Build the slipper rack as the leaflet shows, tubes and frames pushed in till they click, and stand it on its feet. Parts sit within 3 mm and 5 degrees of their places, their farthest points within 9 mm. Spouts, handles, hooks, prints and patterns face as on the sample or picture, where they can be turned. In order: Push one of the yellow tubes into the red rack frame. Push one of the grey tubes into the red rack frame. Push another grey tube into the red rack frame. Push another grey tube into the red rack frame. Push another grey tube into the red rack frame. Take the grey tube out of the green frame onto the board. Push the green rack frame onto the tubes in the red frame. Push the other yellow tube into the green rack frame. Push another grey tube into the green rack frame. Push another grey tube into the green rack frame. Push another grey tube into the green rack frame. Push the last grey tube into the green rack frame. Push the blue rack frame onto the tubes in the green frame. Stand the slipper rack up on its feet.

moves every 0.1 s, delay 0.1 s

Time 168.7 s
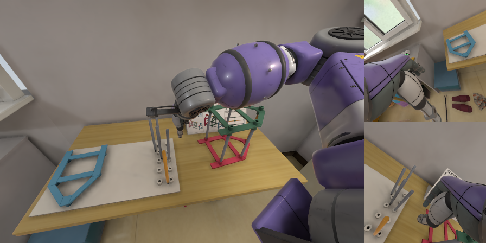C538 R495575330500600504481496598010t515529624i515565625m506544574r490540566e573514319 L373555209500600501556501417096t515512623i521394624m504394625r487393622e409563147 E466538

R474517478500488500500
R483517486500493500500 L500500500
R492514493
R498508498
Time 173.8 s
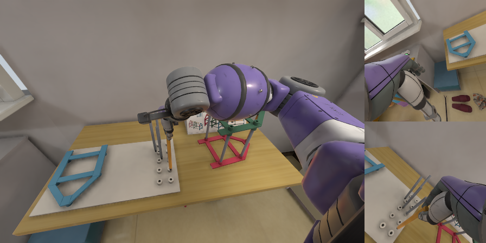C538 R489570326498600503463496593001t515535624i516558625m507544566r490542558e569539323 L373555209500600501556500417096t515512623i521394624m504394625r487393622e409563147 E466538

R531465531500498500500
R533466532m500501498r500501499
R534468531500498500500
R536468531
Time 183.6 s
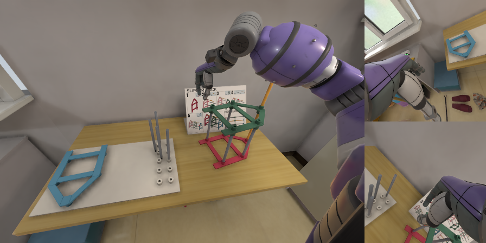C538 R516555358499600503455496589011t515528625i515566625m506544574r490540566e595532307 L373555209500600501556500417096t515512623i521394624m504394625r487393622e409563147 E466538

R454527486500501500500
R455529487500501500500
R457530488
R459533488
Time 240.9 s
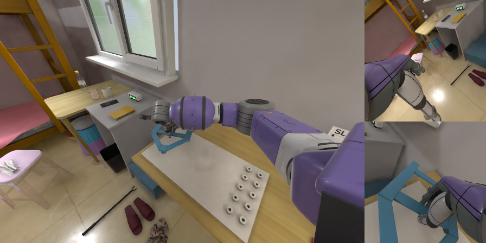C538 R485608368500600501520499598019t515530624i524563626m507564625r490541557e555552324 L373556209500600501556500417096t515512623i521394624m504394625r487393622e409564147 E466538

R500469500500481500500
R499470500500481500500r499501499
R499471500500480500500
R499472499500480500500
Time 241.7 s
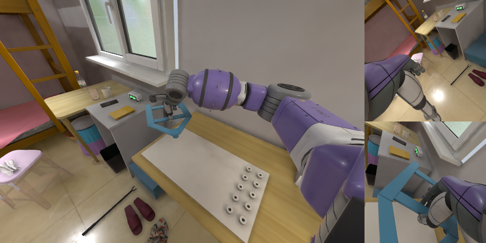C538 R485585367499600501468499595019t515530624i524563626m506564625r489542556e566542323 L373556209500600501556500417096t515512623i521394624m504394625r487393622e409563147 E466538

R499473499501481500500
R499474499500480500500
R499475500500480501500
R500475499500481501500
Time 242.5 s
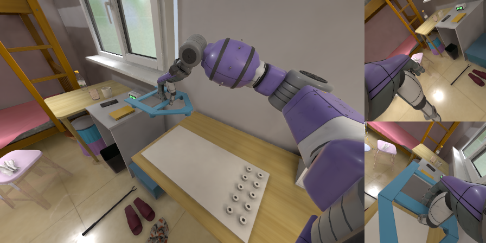C538 R484563366498600501422498562019t515530624i524563626m506564625r489542556e570535322 L373555209500600501556500417096t515512623i521394624m504394625r487393622e409563147 E466538

R499475499501481501500
R499474498500481500500e491489503
R498474497500481500500
R497473497500480500500
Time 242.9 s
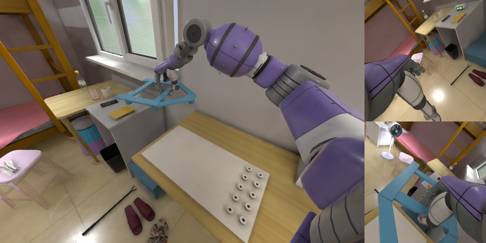C538 R483552365498600500406498534019t515530624i524563626m506564625r489542556e566530324 L373555209500600501556500417096t515512623i521394624m504394625r487393622e409563147 E466538

R497474497500480500500
R496472496500480500500
R496472494500480501500
R492476490500480501500
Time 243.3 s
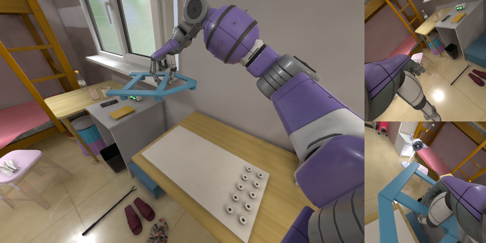C538 R482542364497600500401497510019t515530624i524563626m506564625r489542556e560528325 L373556209500600501556500417096t515512623i521394624m504394625r487393622e409563147 E466538

R488482485500480500500t502518494i498487495r500501500
R484488480500481500500
R482491476500481500500
R481491474500481500500
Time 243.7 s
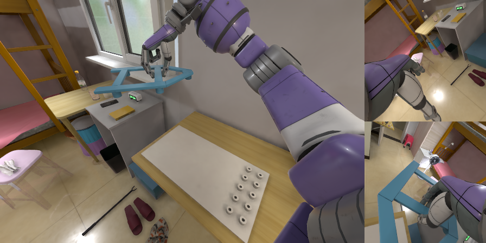C538 R477534357497600499402496478019t515529624i524563625m506563625r489543556e549524327 L373556209500600501556500417096t515512623i521394624m504394625r487393622e409563147 E466538

R479488473500480500500e476492500
R478482475500481501500e473486499
R476475475500480501500e466482496
R475471478500483500500e461476493
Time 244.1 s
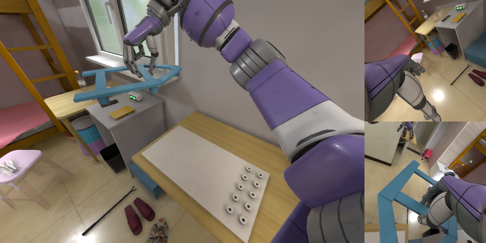C538 R469529347497600498411496454019t515529624i524563625m506563625r489543556e541520327 L373555209500600500556500417096t515512623i521394624m504394625r487393622e409563147 E466538

R475468481500489500500
R480478488499495500500
R487490492
R494501497
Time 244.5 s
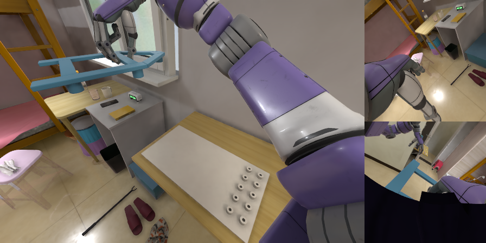C538 R459517339497600497421496439019t515529624i523562625m506563625r489543556e526511323 L373555209500600501556500417096t515512623i521394624m504394625r487393622e409563147 E466538

hold
R500501500
Rt504519495m500492497
hold
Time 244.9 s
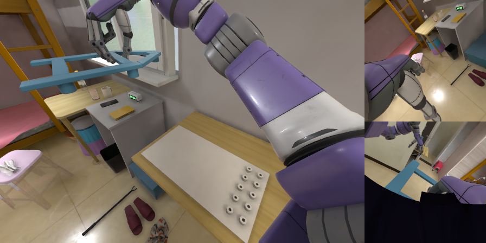C538 R458518338497600497421496439019t515529624i523562625m506563625r489543556e526511323 L373555209500600501556500417096t515512623i521394624m504394625r487393622e409563147 E466538

B499500497
B497501489
B493501476
B489502463
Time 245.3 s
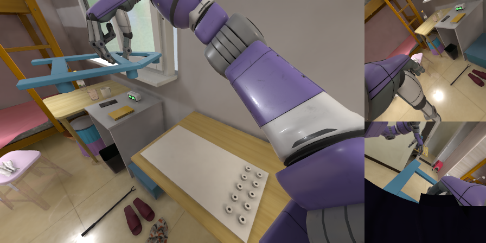C538 R458518338497600497421496439019t516529624i524563625m506563625r489543556e527511322 L373555209500600501556500417096t515512623i521394624m504394625r487393622e409563147 E466538

B485503451
B482504440
B480504432
B479504426
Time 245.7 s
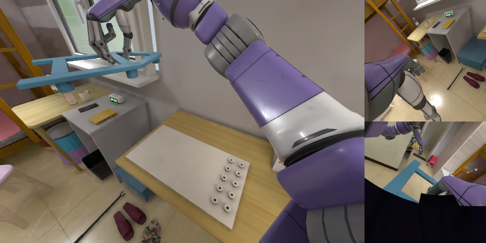C538 R458518338497600497421496439019t516529624i524563625m506563625r489543556e529511322 L373555209500600500556500417096t515512623i521394624m504394625r487393622e408563148 E466538

B478504422
B477505421
B477505420
B478505424
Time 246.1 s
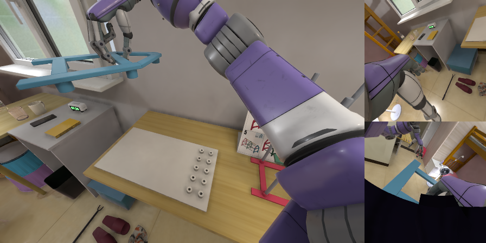C538 R458518338497600497421496439019t516529624i524563625m506563625r489543556e529511321 L373555209500600500556500417096t515512623i521394624m504394625r487393622e407563148 E466538

B479504429
B481504436
Rt502520494 B483503443
B486503453
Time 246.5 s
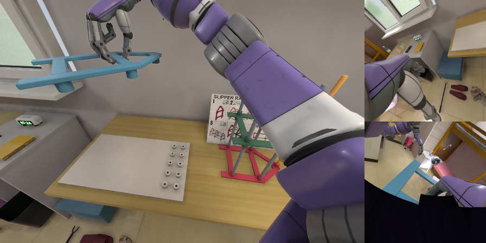C538 R458518338497600497421496439019t516529624i524563625m506563625r489543556e528511322 L373555209500600500556500417096t515512623i521394624m504394625r487393622e408563148 E466538

B490502466
B494501479
B498500491
B501498492
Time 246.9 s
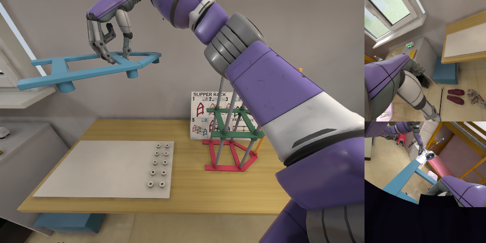C538 R458518338497600497421496439019t515529624i524563625m506563625r489543556e526511324 L373555209500600500556500417096t515512623i521394624m504394625r487393622e409563147 E466538

B503495482
B505491468
R501500502500500500500 B506488455
B508485444
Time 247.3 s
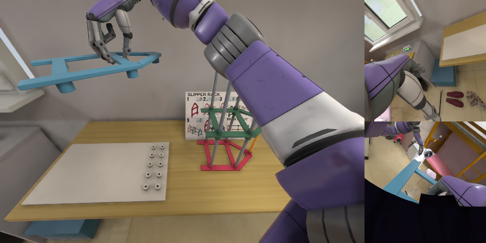C538 R458518338497600497421496439019t515529624i524563625m506563625r489543556e528511324 L373555209500600501556501417096t515512623i521394624m504394625r487393622e408563150 E466538

B509483435
R501499500 B509481429
B509480424
B510479421
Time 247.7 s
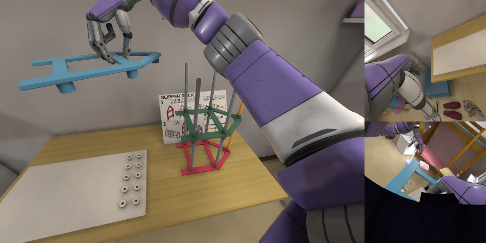C538 R458518339497600497421496439019t515529624i524563625m506563625r489543556e526511323 L373555209500600500556500417096t515512623i521394624m504394625r487393622e409563147 E466538

B510479420
B510479422
B510481426
B509482433
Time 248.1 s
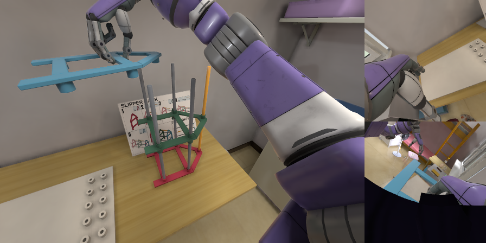C538 R458518338497600497421496439019t515529624i524563625m506563625r489543556e526511323 L373555209500600500556500417096t515512623i521394624m504394625r487393622e409563147 E466538

B508485442
B507487451
B505490463
B503493475
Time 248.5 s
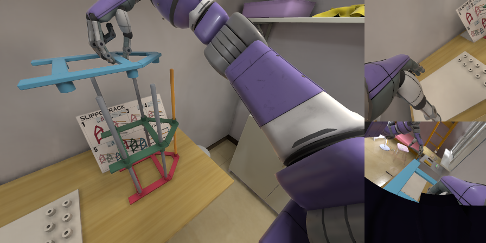C538 R458518338497600497421496439019t515529624i524563625m506563625r489543556e525511323 L373555209500600500556500417096t515512623i521394624m504394625r487393622e409563147 E466538

B501497488
hold
hold
hold
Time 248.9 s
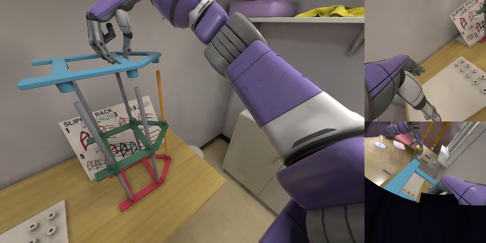C538 R458518338497600497421496439019t515529624i524563625m506563625r489543556e525511323 L373555209500600500556500417096t515512623i521394624m504394625r487393622e409563147 E466538

hold
hold
hold
hold
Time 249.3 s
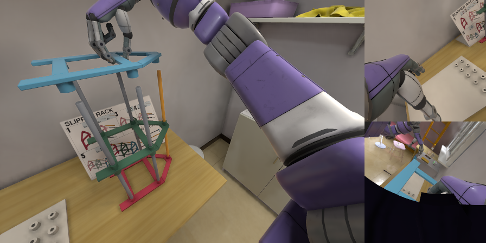C538 R458518338497600497421496439019t515529624i524563625m506563625r489543556e526511323 L373555209500600501556500417096t515512623i521394624m504394625r487393622e409563147 E466538

E505500
E526499
E558497
E589495
E607493
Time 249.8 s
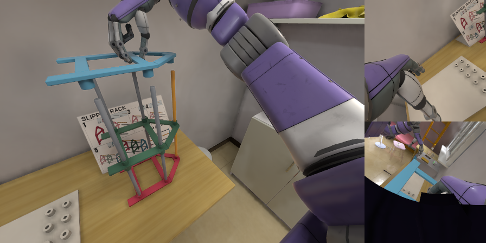C538 R479518344497600498411496455019t515529624i524563625m506563625r489543556e543511317 L372556232500600501540500408096t515512623i521394624m504394625r487393622e396564165 E477537

E605494
E583495
hold
hold
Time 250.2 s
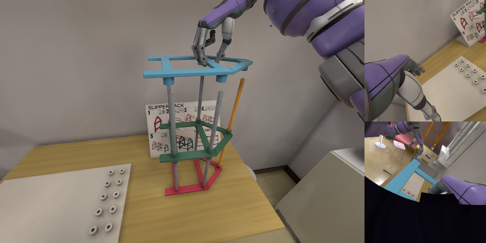C536 R525518343496600499400496491019t515529624i524563625m506563625r489543556e574512294 L384556279500600500503500400096t515512623i521394624m504394625r487393622e381564207 E498536

hold
hold
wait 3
R501500500
R502501499500501500500
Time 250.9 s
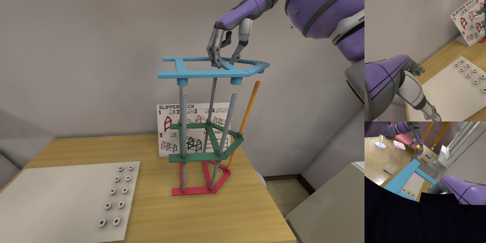C536 R528519342496600499400496494019t515529624i524563625m506563625r489543556e576512292 L385556282500600500500500400096t515512623i521394624m504394625r487393622e380564211 E500536

R503503499501501500500
R504503499501501500500
R504504499501501500500
R502505499
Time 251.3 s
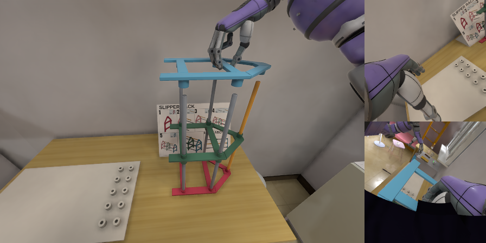C536 R529520342496600500400496495019t515529624i524563625m506563625r489543556e578513291 L385556282500600500500500400096t515512623i521394624m504394625r487393622e380564211 E500536

R500505500
R500505500
R500505500
R500506500
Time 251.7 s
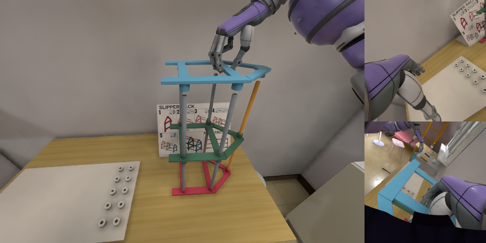C536 R530522342497600501400497496019t515529624i524563625m506563625r489543556e580515291 L385556282500600500500500400096t515512623i521394624m504394625r487393622e380564211 E500536

R500506500
R500506500
R500505500
R500505500
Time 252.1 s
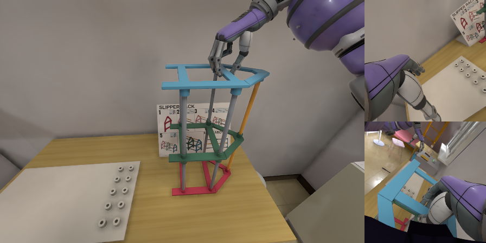C536 R530525342496600501400497496019t515529624i524563625m506563625r489543556e581517291 L385556282500600500500500400096t515512623i521394624m504394625r487393622e380564211 E500536

R500505500
R500506500
R500506500
R500505500
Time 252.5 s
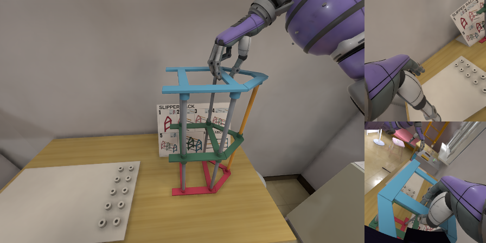C536 R530527342497600501400497496019t515529624i524563625m506563625r489543556e582519291 L385556282500600500500500400096t515512623i521394624m504394625r487393622e380564211 E500536

R500505500
R500504500
hold
hold
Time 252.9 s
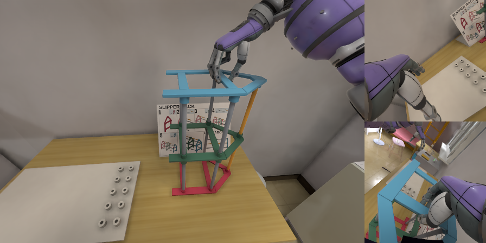C536 R530529342496600501400496496019t515529624i524563625m506563625r489543556e582520291 L385556282500600500500500400096t515512623i521394624m504394625r487393622e380564211 E500536

R500501499t502510497i499494498m500496498
Rt501500500i500499500m500499500
R500501500t500499500i500501500m500501500
Rt500499500i500502500m500502500
Rt500498500i500502500m500502500
Rt500498500i500503500m500503500
Rt500496500i500504500m500505500r500498504
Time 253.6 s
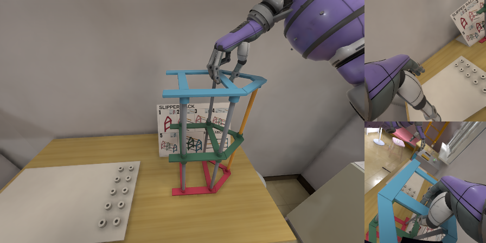C536 R530529342496600501400496496024t515526624i524565625m507565626r489543556e582520291 L385556282500600500500500400096t515512623i521394624m504394625r487393622e380564211 E500536

Rt500498500m500504500r501497506
Rr501497507
Ri500501500r500499506
R500497500r500500504
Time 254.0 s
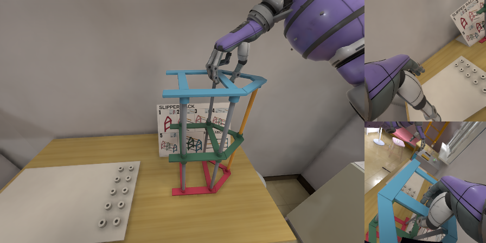C536 R530529342496600501400496496031t515524624i524569625m507570626r490540562e582521291 L385556282500600500500500400096t515512623i521394624m504394625r487393622e380564211 E500536

R500492500
R503488500500500499500r500500501
R509489501499500497500r500500501
R513492501
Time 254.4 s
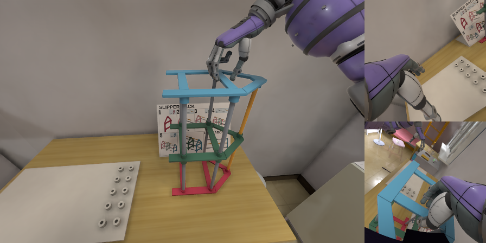C536 R530527342497600501400497496031t515523624i524569625m507570626r490540565e581519291 L385556282500600500500500400096t515512623i521394624m504394625r487393622e380564211 E500536

R514497501500500498500
R511500501
hold
R501500500
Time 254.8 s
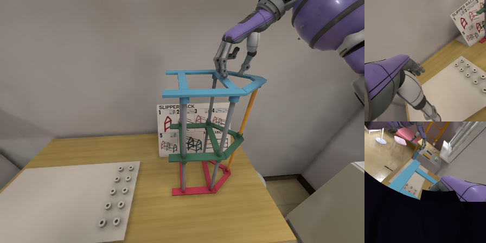C536 R536525342500600500400500495031t515523624i524569625m507570626r490540566e581517290 L385556282500600500500500400096t515512623i521394624m504394625r487393622e380564211 E500536

hold
hold
R500502500
R500504501499501499500
R500505501
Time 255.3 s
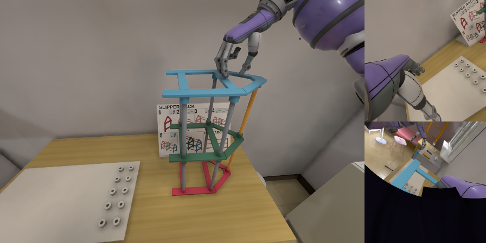C536 R536525342500600500400500495031t515523624i524569625m507570626r490540566e581517290 L385556282500600500500500400096t515512623i521394624m504394625r487393622e380564211 E500536

R500506501
R501507500
R501509501500500500500i500501500
R502512501
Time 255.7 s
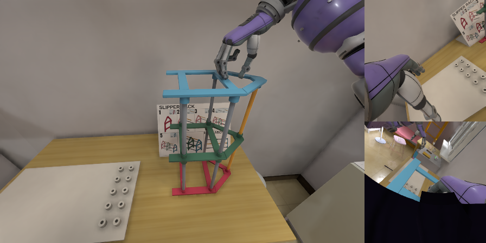C536 R536526343500600500400500496030t515523624i523569625m506569625r490540566e582517291 L385556282500600501500501400096t515512623i521394624m504394625r487393622e380564211 E500536

R502514501
R502516501i500502501m500502501
R503517502i501503502e505505499
R504519502m500504502
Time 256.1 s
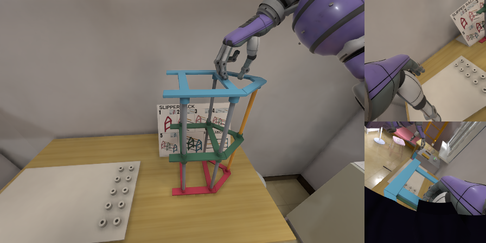C536 R535527343498600501400498496029t515523624i523567624m506567624r490540566e583518291 L385556282500600500500500400096t515512623i521394624m504394625r487393622e381564211 E500536

R504521501i501504503
R501501502500500500500i501505503 L501500502
Rm500505503
Ri502506501m500503501
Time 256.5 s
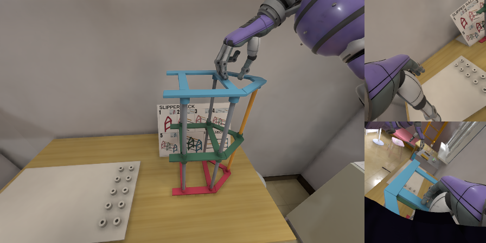C536 R536526343496600500400496497030t515523624i523568625m506569625r490540566e583518290 L385557282500600500500500400096t515512623i521394624m504394625r487393622e381564211 E500536

Ri500502500m500499500
Rm500499499
Ri500501500m500499499 L500500500
Rm501499499
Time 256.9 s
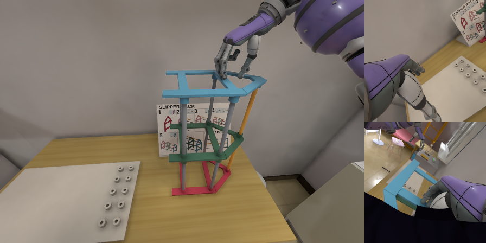C536 R535526343496600501400496497032t515523624i524571626m506571626r490540566e583518290 L385556282500600501500501400096t515512623i521394624m504394625r487393622e380564211 E500536

R500500500m500499500
R500495500i501500500
R500488500
R500481500i500499499
R500481500i499499499
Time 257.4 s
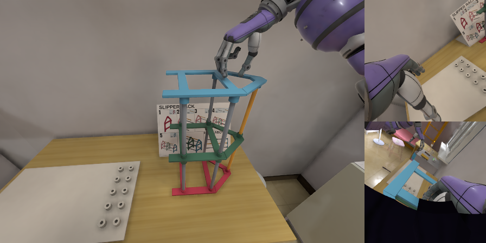C536 R535523343497600500400497497032t515523624i525571626m506570625r490540566e581515290 L385556282500600500500500400096t515512623i521394624m504394625r487393622e380564211 E500536

R500486500i499499500
R500492500
hold
hold
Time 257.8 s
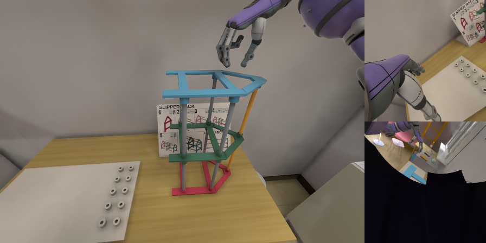C536 R535518343497600501400497496031t515523624i524570626m506570625r490540566e579512290 L385556282500600501500501400096t515512623i521394624m504394625r487393622e380564211 E500536

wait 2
Rt500496501i500506501m500503500r500499501
Rt500484502i499516502m500513502r500499516
Rt500475501i498528500m499524502r498514542
Rt501473498i498526498m498528500r498544553
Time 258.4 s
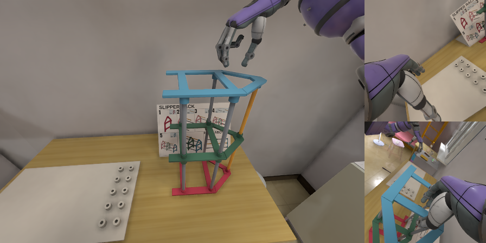C536 R535518343497600501400497496042t515518626i524577627m506574626r490539570e579512290 L385556282500600500500500400096t515512623i521394624m504394625r487393622e380564211 E500536

Rt500479496m498520499r497559538
Ri499509498m499514498r499552513
Rt500494499r500524501
Rr500512498
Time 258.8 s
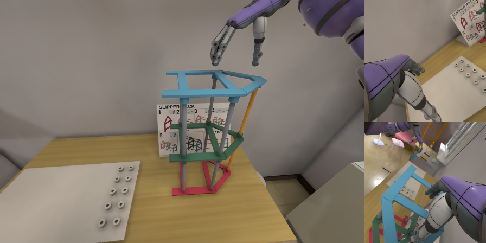C536 R535518343497600501400497496096t515490623i521603625m504602626r487594624e579512290 L385556282500600500500500400096t515512623i521394624m504394625r487393622e380564211 E500536

hold
Rr500504499
hold
hold
